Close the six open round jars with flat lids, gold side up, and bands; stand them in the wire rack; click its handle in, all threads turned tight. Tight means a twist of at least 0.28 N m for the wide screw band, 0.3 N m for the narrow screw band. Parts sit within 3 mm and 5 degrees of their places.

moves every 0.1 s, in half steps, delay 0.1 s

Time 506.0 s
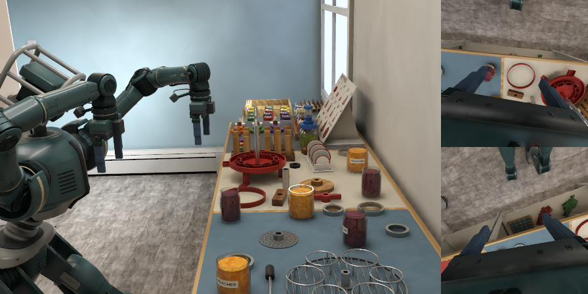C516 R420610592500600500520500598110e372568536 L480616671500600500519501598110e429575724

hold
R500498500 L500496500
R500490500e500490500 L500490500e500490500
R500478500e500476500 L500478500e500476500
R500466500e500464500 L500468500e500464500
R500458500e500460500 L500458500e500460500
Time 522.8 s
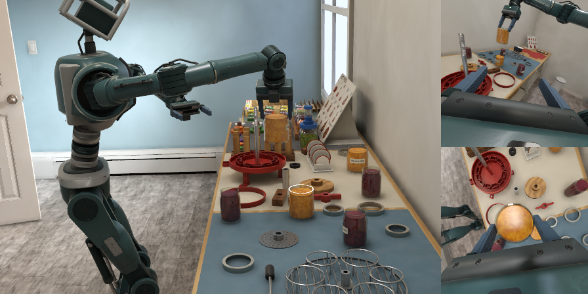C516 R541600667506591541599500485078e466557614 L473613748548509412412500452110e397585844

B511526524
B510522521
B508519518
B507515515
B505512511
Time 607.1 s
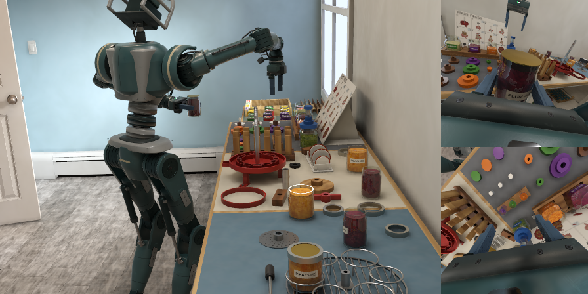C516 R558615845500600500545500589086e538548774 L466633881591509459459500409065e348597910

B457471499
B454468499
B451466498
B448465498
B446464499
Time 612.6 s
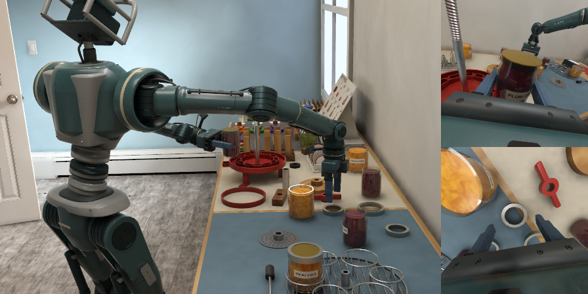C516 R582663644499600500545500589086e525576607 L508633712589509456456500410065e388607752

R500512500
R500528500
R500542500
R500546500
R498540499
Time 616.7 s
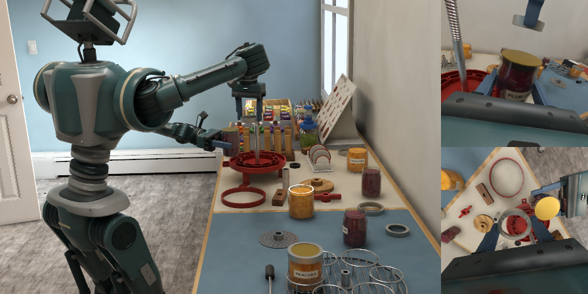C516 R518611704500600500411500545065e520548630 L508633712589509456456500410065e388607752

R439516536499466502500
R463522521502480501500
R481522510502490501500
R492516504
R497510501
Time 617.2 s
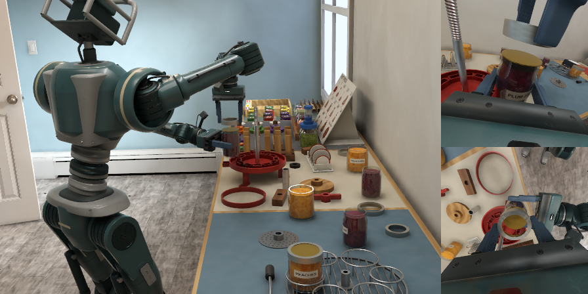C516 R503615713500600500402500518065e518549640 L508633712589509456456500410065e388607752

hold
hold
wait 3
R503504499499500502500
R503510499499500504500
R501514498
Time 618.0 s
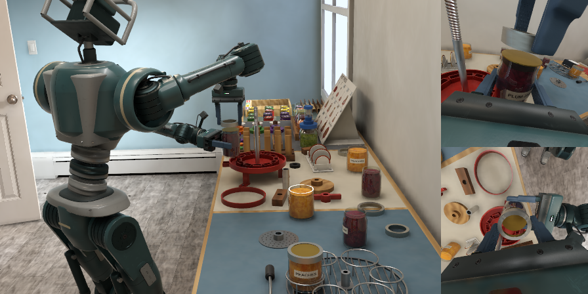C516 R503616713499600500402499518065e518549640 L508633712589509456456500410065e388607752

R500514500
R500514500
R500510500
R500506500
hold
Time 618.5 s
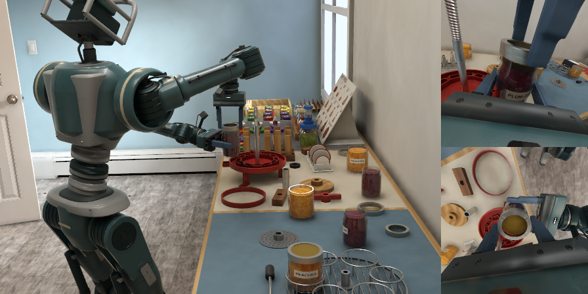C516 R503620713498600500402498518065e518551640 L508633712589509456456500410065e388607752

R497502501
hold
R496502499
R499500496
R501500496
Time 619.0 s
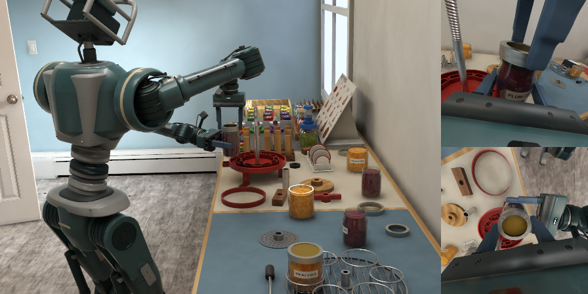C516 R503620713498600500402498518065e518552641 L508633712589509456456500410065e388607752

R503500497
R502502501
hold
hold
hold
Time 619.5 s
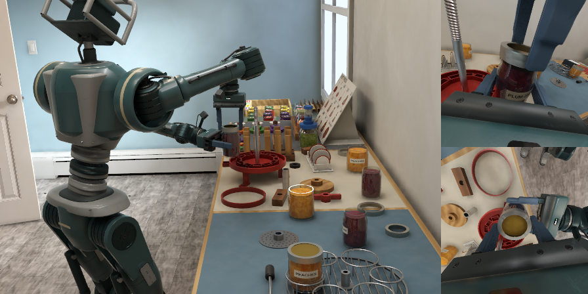C516 R503621713498600500402498518065e518552640 L508633712589509456456500410065e388607752

hold
R500504500
R500508500500504500500
R500508500500524500500
R500504500498548499500
R500502500498578499500
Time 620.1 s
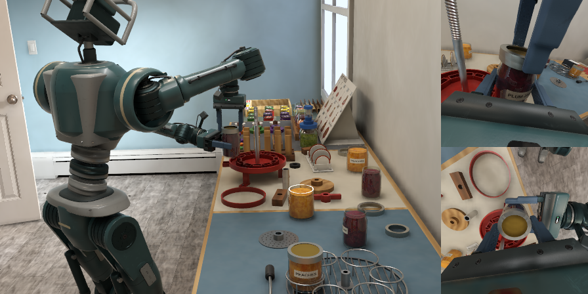C516 R503622713498600500404498530065e518552641 L508633712589509456456500410066e388607752

R500502500499602497500e495484502
R500502500499612497500
R501502498496614499500
R501502498496614499500e492482506
R500502500496614499500
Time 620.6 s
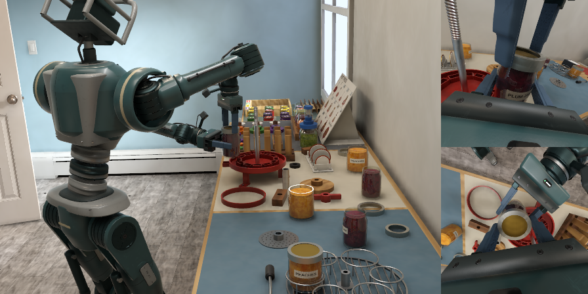C516 R503622713498600500468499595065e518550641 L508633712589509456456499410065e389607752

R500502500496614499500
R501502498496616499500
R501502498496616499500e490478505
R501502498496614499500
R500502500496614499500
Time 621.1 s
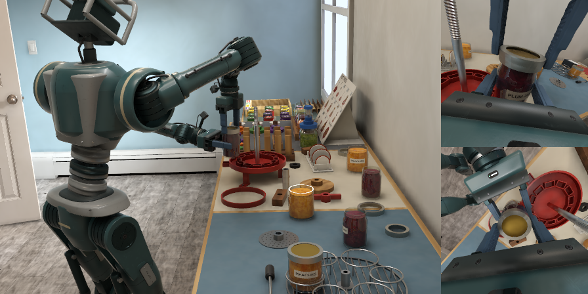C516 R503622713498600500566501575065e515545642 L508633712589509456456500410065e389607752

R500502500498614499500
R501502498498614499500
R501502498498614499500e495492502
R498500499496614499500
R500502500496616499500e501504503
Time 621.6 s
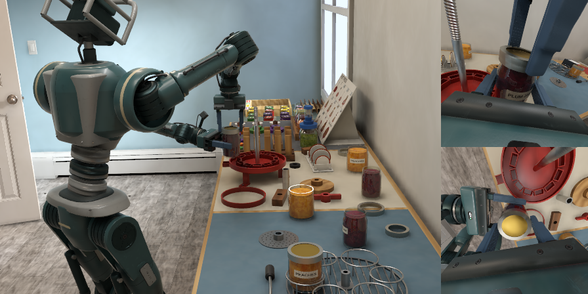C516 R503622713498600500598502481065e513541643 L508633712589509456456500410065e389607752

R500502500498616499500
R501502498498614499500e503502499
R501502498498614499500
R499502497496614499500e497498501
R498502499496614499500e502506501
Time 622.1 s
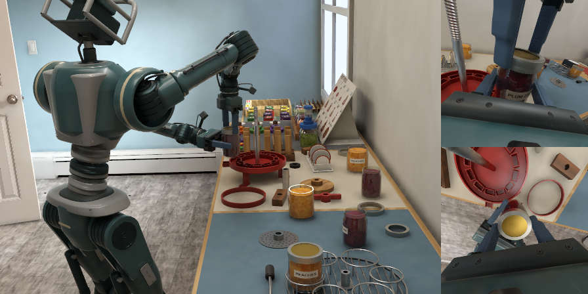C516 R503623713498600500533501405065e513541643 L508633712589509456456500410065e388607752

R500502500496616499500
R500502500498616499500e500502500
R501500498498610499500
R498502499498590499500
R500500500498566499510
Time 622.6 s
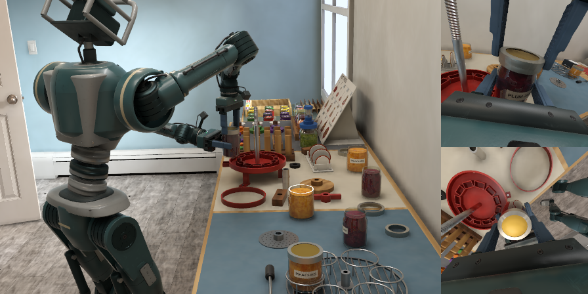C516 R503623713498600500437499422065e513541643 L508633712589509456456500410065e388608752

R500500500498538499509
R500500500
hold
R498500499500494500500
R498500499502476501500
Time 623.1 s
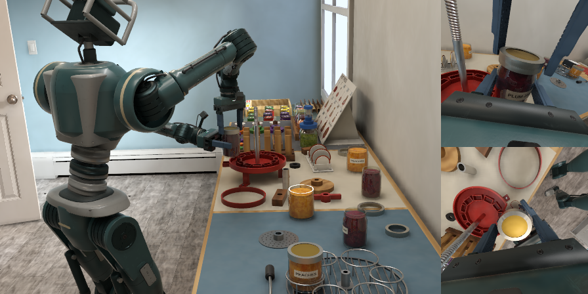C516 R503623713499600499421498439074e512539644 L508633712589509456456500410065e388607752

R500500500502452501500
R500498500502420501500
R500498500502398501500
R500500500500388500500
R500500500502386501500
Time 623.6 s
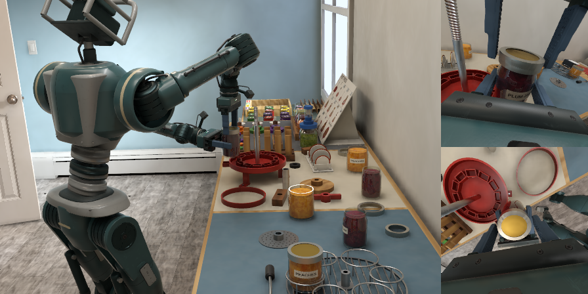C516 R503623713498600500473499404074e514543643 L508633712589509456456500410065e388607752

R500500500502384501500
R499500497502392501500
R498500499502432501500
R500500500500474500500
hold
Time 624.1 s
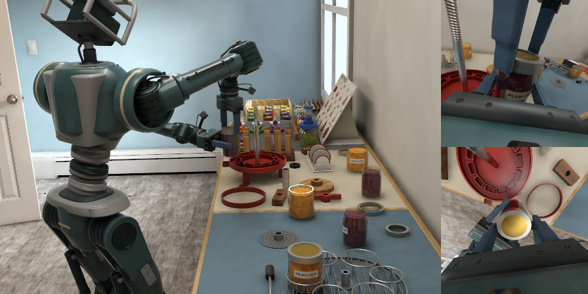C516 R503623713498600499553501415074e517548642 L508633712589509456456500410065e388607752

hold
R498500499502454501500e501498498
R498500499502406501500
R500500500503386499500
R500500500502386501500
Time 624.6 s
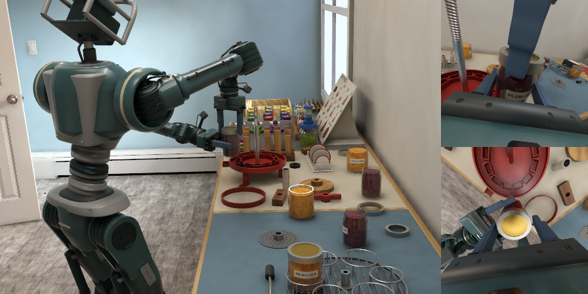C516 R503623713498600499584501446074e517548642 L508633712589509456456500410065e388607752

R501500498502384501500
R500498500502384501500e503508497
R498500499502384501500
R498500499502386501500
R500500500502386501500
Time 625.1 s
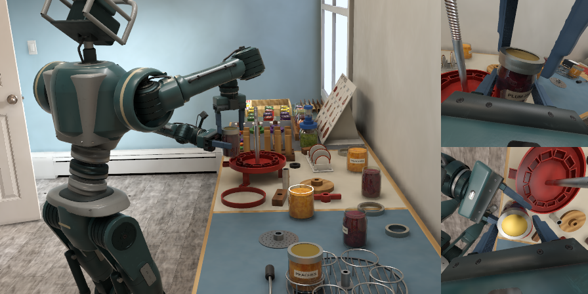C516 R503623713498600499589502547074e518552641 L508633712589509456456500410065e388607752

R500500500502384501500
R500500500502384501500e503508499
R500500500502384501500
R500498500502384501500
R500500500502388501500
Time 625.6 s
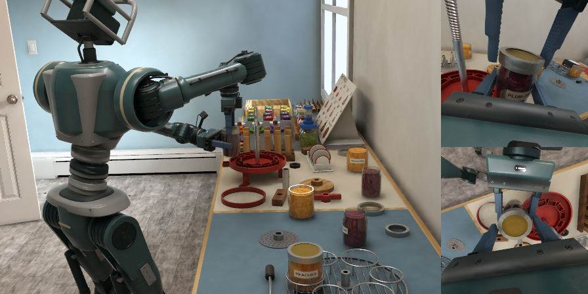C516 R503623713499600500503500600074e519555641 L508633712589509456456500410065e388607752

R500500500502408501500
R498500499502434501486e500500500
R498498499500464500500
hold
hold
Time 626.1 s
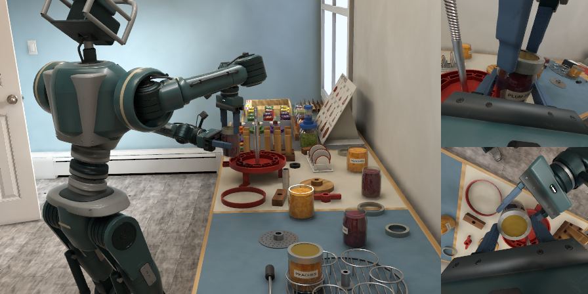C516 R503623713498600500444499583065e520557640 L508633712589509456456500410065e388607752

R500500500500504500500
R501500498500524500492
R501500498498550499500
R501500498498580499500
R500500500496602499500
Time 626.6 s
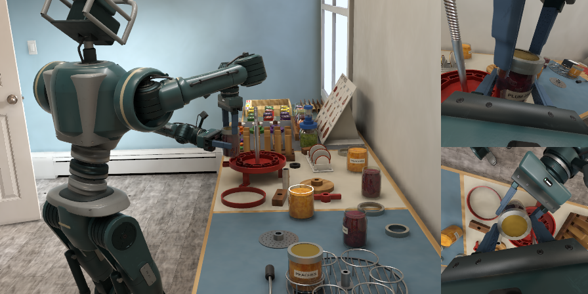C516 R503623713498600500466499594065e520557640 L508633712589509456456500410065e389607752

R500500500496614499500e495484502
R500500500496616499500
R501500498498616499500
R501500498498616499500
R501500498496616499500
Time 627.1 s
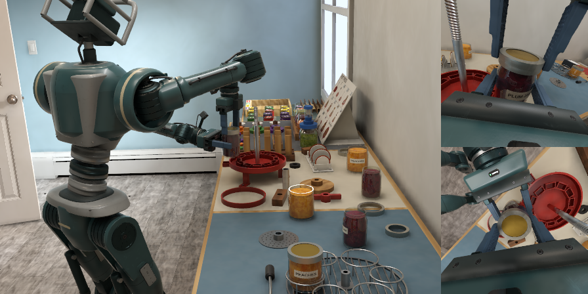C516 R503623713498600500564501577065e519554641 L508633712589509456456500410065e389607752

R500500500496616499500e494482504
R498500499496616499500
R499500497496616499500
R499500497498616499500
R499500497498614499500
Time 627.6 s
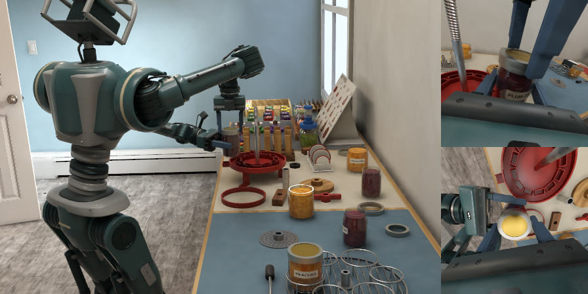C516 R503623713498600500598502482065e518551641 L508633712589509456456500410065e388607752

R499500497496598499500
R501498498498582499500e492480504
R501500498498564499500
R502498501499550497500
R502500501499538497500
